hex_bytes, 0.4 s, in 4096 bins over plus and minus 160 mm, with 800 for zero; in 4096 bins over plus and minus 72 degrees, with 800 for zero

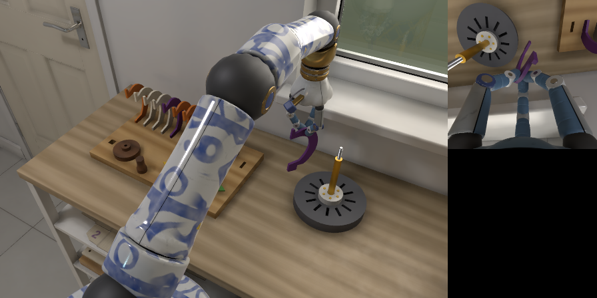R 183 632 753, 1 100 0, -35 0 94, 1, tips 0 -11 146, 5 5 144, -6 5 144. Base. Camera 816, -1 68 73, 100 2 0

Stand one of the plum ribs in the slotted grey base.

4244B27C880280CAC5E97800800800800800800800800800800800800
